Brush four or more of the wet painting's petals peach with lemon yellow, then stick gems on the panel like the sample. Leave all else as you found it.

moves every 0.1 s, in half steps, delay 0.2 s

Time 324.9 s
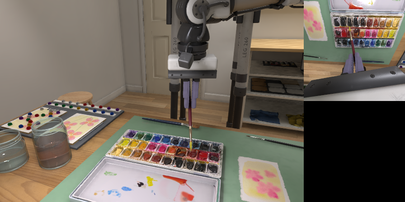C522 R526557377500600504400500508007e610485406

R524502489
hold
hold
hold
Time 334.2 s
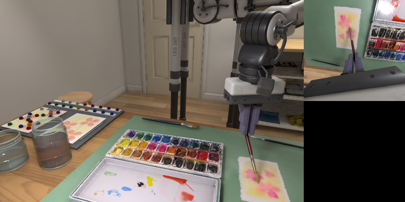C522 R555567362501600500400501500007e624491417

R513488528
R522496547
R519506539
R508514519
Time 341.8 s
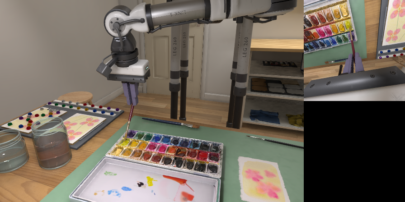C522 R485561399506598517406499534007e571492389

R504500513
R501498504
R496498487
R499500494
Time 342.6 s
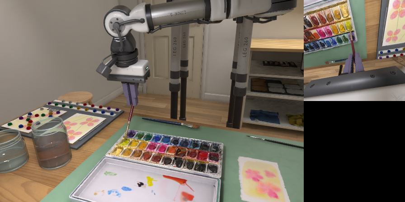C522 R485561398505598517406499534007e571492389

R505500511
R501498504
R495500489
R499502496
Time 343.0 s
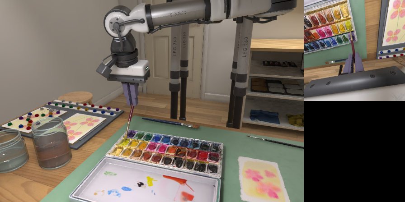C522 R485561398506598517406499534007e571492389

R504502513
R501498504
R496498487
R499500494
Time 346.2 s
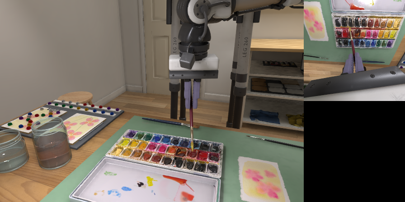C522 R527557376501600504400500508007e610486406

R524502487
hold
hold
hold
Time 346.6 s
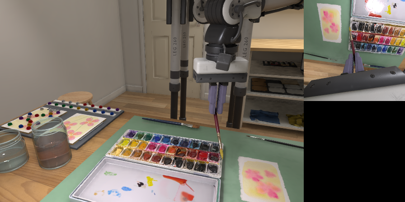C522 R538557371500600500400500500007e618486412

hold
R510506497
R525514493
R544526488
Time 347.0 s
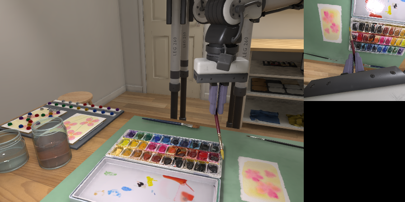C522 R539557370500600500400500500007e618486412

R555532483
R550528484
R536522488
R517520496
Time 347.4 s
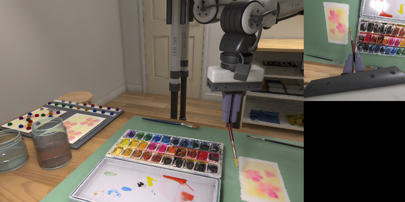C522 R546562368500600500400500500007e622488416

R506520503
R501514506
R501504508
R499500508
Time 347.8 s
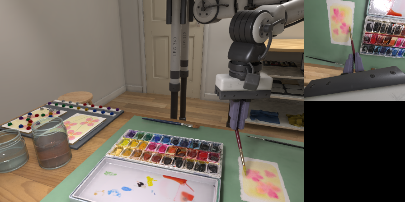C522 R551567367500600500400500500007e624490418

R499498508
R499492506
R499484504
R503488492
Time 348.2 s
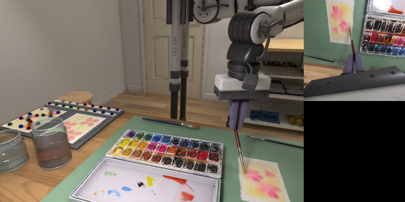C522 R551567368500600500400500500007e625490418

R508496483
R508508487
R502514498
R499512506
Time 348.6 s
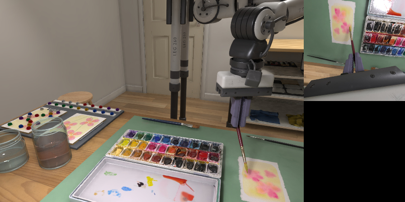C522 R552565367500600500400500500007e625489418

R499506508
R501502508
R501498508
R499490506
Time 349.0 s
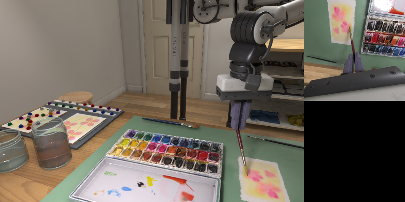C522 R552567368500600500400500500007e625490418

R503484504
R520488505
R535496507
R529508508
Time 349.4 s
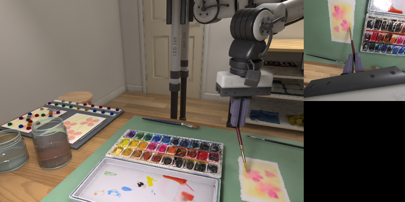C522 R553565369500600500400500500007e626489419

R511516505
R499514506
R499504508
R501498510
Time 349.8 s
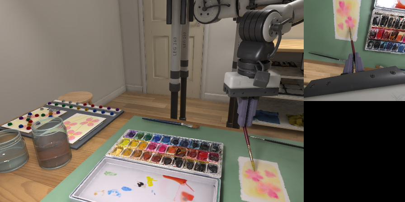C522 R557566370500600500400500500007e629489423

R501498508
R499492506
R499486504
R505488493
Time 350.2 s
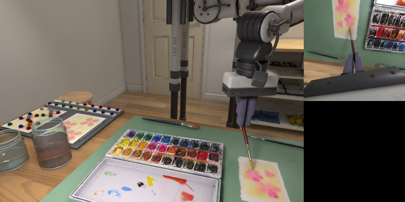C522 R557567372500600500400500500007e629489424

R509496481
R508508485e497510496
R502516496e500518498
R501512506e500512500
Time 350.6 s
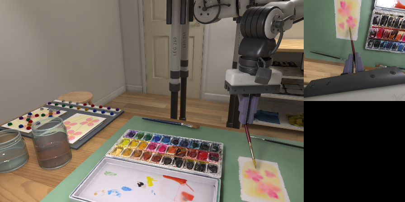C522 R558565371500600500400500500007e629488424

R501504510
R501500510
R499498508
R499492508
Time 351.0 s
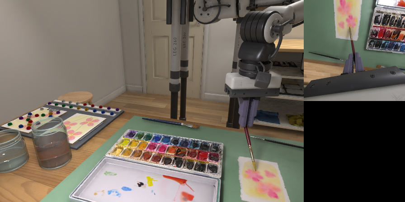C522 R559567371500600500400500500007e629490424

R498486502
R495488479
R488496452
R484500437
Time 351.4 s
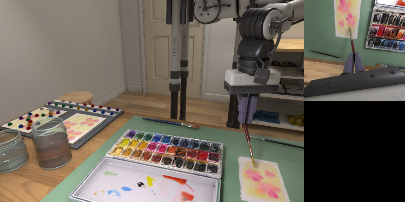C522 R558566372500600500400500500007e630490425

R486502440
R490508464
R495514491
R499512506
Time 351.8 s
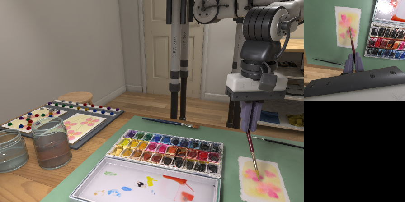C522 R556565360500600501400500500007e624490418

R501506510
R500500512
R500498512
R501490508
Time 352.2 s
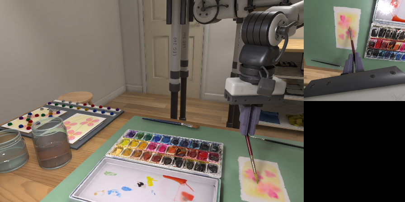C522 R555567362500600500400500500007e624491417

R501486504
R505488491
R511496479
R508508483
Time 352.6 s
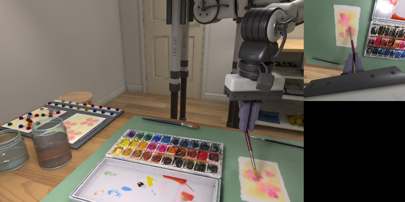C522 R555565363500600500400500500007e625490418

R502516496
R499512506
R501504510
R500500512
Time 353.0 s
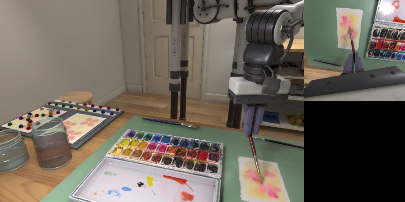C522 R557567360500600500400500500007e624491418

R500498512
R501492508
R501486506
R499488504
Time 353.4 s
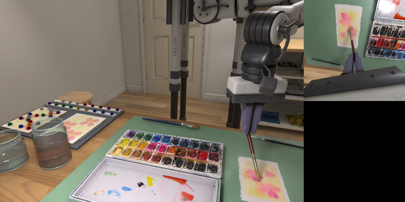C522 R557567363500600500400500500007e625491419

hold
hold
hold
R514500486
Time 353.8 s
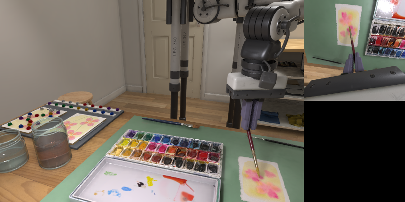C522 R557565363500600500400500500007e626490420

R523502475
R518508482
R506514497
R501512506
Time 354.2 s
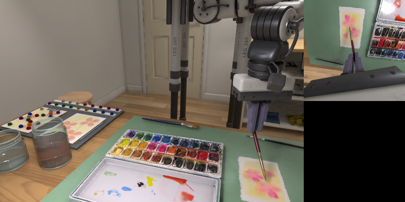C522 R560565360500600500400500500007e626490420

R501506508
R501500508
R499498508
R499492508
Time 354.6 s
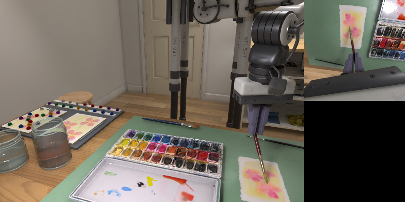C522 R560567361500600500400500500007e626491420

R499486504
R505488493
R508496483
R508508485
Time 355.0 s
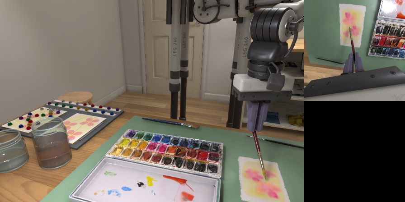C522 R560565362500600500400500500007e627490421

R502514496
R499512506
R499504510
R501500510
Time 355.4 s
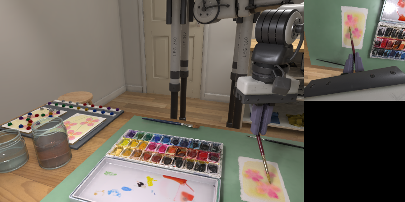C522 R561567360500600500400500500007e627491420

R501498508
R501492506
R500486500
R501488478
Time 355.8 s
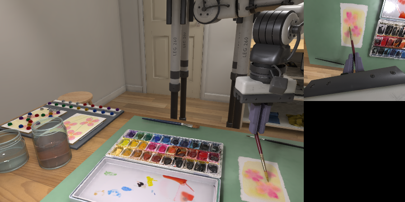C522 R561567362500600500400500500007e627491421

R501496460
R500508468
R499516490
R501512504
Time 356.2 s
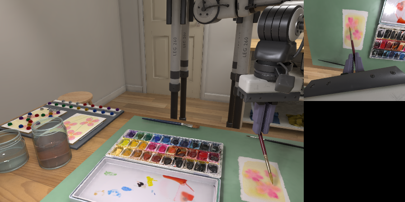C522 R561565357500600500400500500007e626490420

R501504510
R500500512
R500498512
R501492508
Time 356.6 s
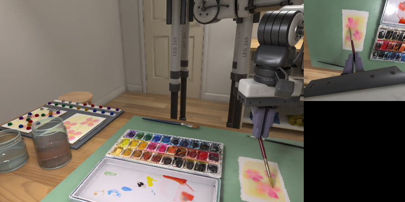C522 R561567358500600500400500500007e626491419

R499486504
R505488491
R511496479
R509508481
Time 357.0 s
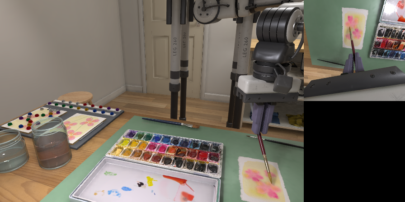C522 R561565360500600500400500500007e626490420

R502516496
R499512506
R501504510
R500500512
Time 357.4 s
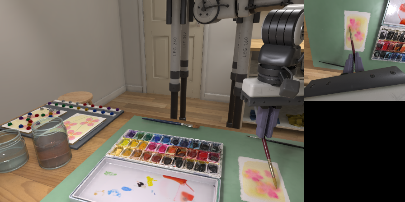C522 R563567357500600500400500500007e626491419

R500498512
R499492510
R497484506
R485482510
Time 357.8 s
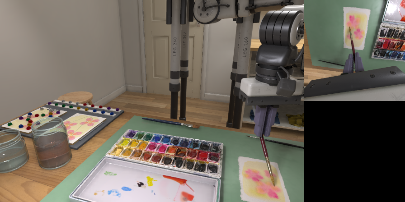C522 R563567359500600500400500500007e627491421

R470484516
R447482523e484498482
R430478529
R421476534
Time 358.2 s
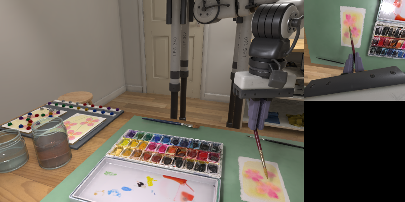C522 R559563362500600500400500500007e626489420

R423476534
R436480528
R455486520
R476492511
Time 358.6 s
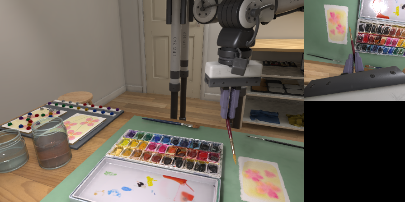C522 R543559368500600500400500500007e621487415

hold
hold
hold
R496502503498494498500
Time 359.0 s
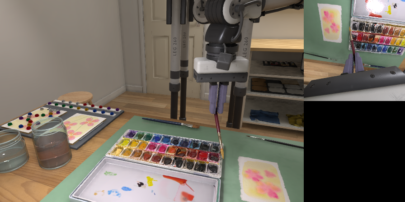C522 R538557370500600500400500500007e618486412

R491506507497490496500
R484510514491482493500
R481512520487474490500
R477514523485470488500
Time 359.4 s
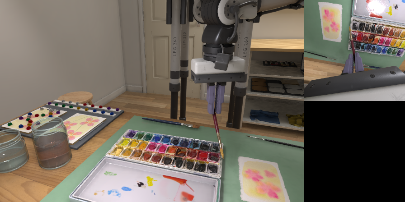C522 R538558371501600499400501497007e617485411

R477514525485470488500
R477516525485470488500
R477514525485468488500
R475514525485468488500
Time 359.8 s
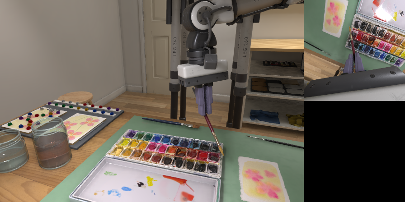C522 R533561376511599489404508474007e612482408

R475514525485468488500
R477514525483468488500
R476514527483468488500
R476514527485468488500
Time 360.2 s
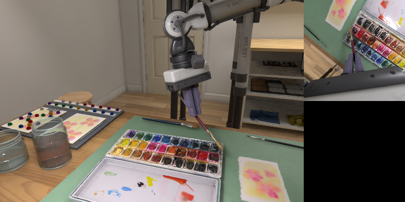C522 R527564381522596483413512452007e602481401

R476514527485468488500
R477514525485468488500
R474512527485470488500
R476512527485470488500
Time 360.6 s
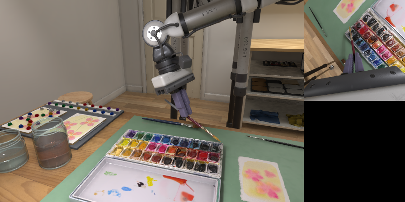C522 R523566386533592479425513435007e589482395

R476514529485468488500e426508482
R476514529485468488500e417496487
R474512529483468488500e419496490
R474512529483468488500e420496494
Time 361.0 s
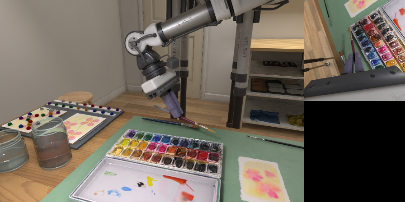C522 R517569393547586479445510417007e574484391

R476518527485470490500e417496499
R479532525487472490500e430510499
R481546522489476493500
R488554515493484495500
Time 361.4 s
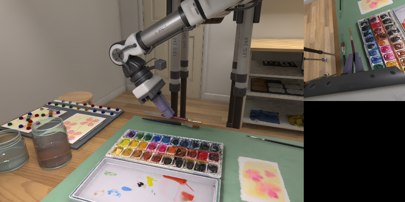C522 R512573398558579481465504407007e557483389

R495550505496494498510
R500536502500500500505
R500520500500500502521
R500508500
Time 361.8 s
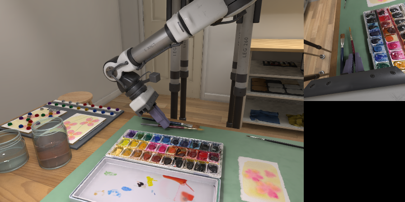C522 R510583401563576483474500403007e548490389

R500502500500500500500
hold
hold
hold
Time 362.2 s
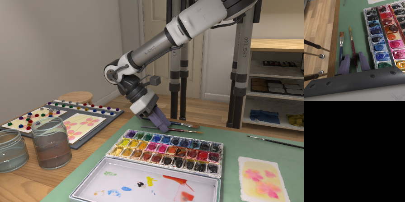C522 R510584401562576484474500403028e547492389

hold
hold
R500486500
R498468502502502500540
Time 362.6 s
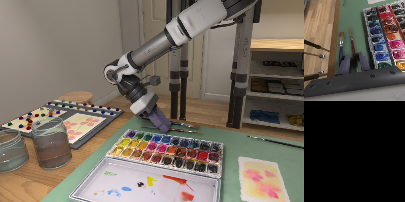C522 R510584401562576484474500403027e547492389

R483444508504508502540
R466430516507516505540
R448438528511524505540e464446514
R435458534513530506540e450452516
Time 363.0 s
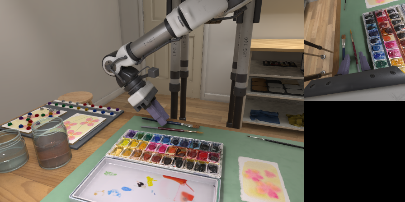C522 R508577402561577483470502405030e548488389

R426472539513532508540e446472515
R426476539515532508540
R426474539515532508529
R428474539515534508500
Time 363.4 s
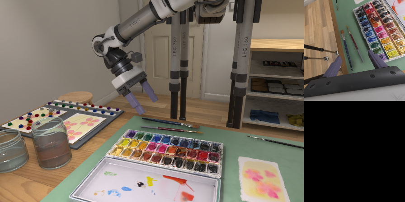C522 R494568409553582478451508413088e540479392

R428476541515534510500
R426476539515532510500
R426474539515532508500
R426474541515532508500
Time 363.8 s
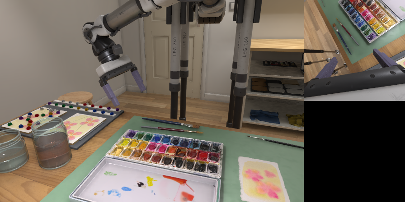C522 R480563417542587476431513429110e531478394

R426474541515534508500
R426474541515534508500
R426474541515532510500
R428476541515532510500
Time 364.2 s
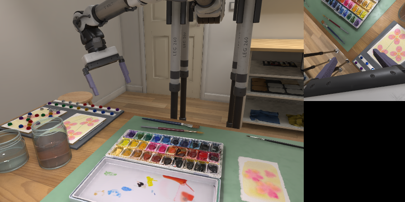C522 R464557425531592476416516448110e523478397

R428474541515532510500
R426474543515534508500
R426474543515534508500
R426474543515534508500
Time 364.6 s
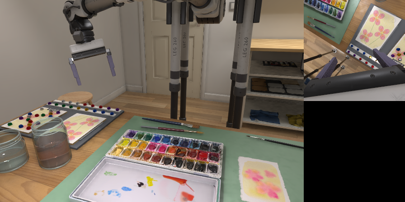C522 R451552433522595480407514468110e516479401

R428474543515532510500
R428472543515532510500
R428474543515532510500
R426472543515532508500
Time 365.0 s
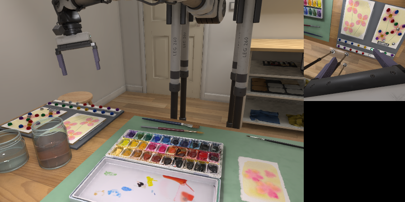C522 R434546443511599487401510495110e507480405

R428474543515532508500
R432474540513530508500
R450482532511524507500
R467488522507516505500
